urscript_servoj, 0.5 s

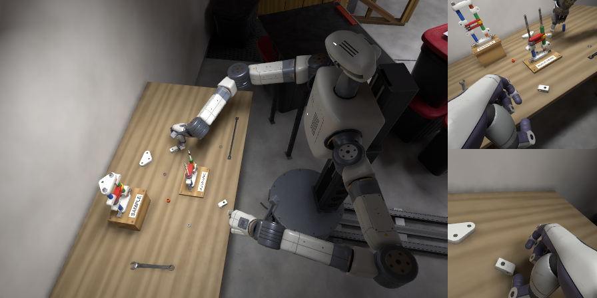R joints 78 13 -88 70 36 -90 125, 712 -87 52, 31 12 -94, 49 -87 5, 30, tips 16 16 107, 16 78 107, 6 43 74, -10 40 66, -21 39 59. L joints 67 95 -71 119 112 -47 -2, 430 338 139, -11 -33 -94, -92 39 -3, 16, tips 18 -26 107, 17 -68 108, 6 -44 74, -10 -40 66, -21 -39 59. Torso joints 607. Base. Camera 477 712 1157, 1 -56 -83, -100 4 -4
servoj([1.3583, 0.2303, -1.5404, 1.2193, 0.6222, -1.5680, 2.1882]) # right
rq_move(176) # right
set_thumb([0.016, 0.016, 0.107]) # right
set_index([0.016, 0.078, 0.107]) # right
set_middle([0.006, 0.043, 0.074]) # right
set_ring([-0.010, 0.040, 0.066]) # right
set_little([-0.021, 0.039, 0.059]) # right
servoj([1.1668, 1.6653, -1.2384, 2.0704, 1.9474, -0.8171, -0.0373]) # left
rq_move(214) # left
set_thumb([0.018, -0.026, 0.107]) # left
set_index([0.017, -0.068, 0.108]) # left
set_middle([0.006, -0.044, 0.074]) # left
set_ring([-0.010, -0.040, 0.066]) # left
set_little([-0.021, -0.039, 0.059]) # left
set_torso([0.607])
set_base([0.000, 0.000, 0.0000])

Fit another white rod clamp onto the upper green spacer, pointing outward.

servoj([1.3388, 0.1975, -1.5460, 1.1486, 0.6078, -1.5224, 2.1733]) # right
rq_move(196) # right
set_thumb([0.017, 0.021, 0.106]) # right
set_index([0.017, 0.073, 0.107]) # right
set_little([-0.022, 0.039, 0.059]) # right
servoj([1.1668, 1.6649, -1.2386, 2.0692, 1.9481, -0.8171, -0.0382]) # left
rq_move(215) # left
set_thumb([0.018, -0.025, 0.107]) # left
set_index([0.018, -0.068, 0.108]) # left
set_middle([0.006, -0.044, 0.073]) # left
set_base([0.000, 0.000, 0.0003])
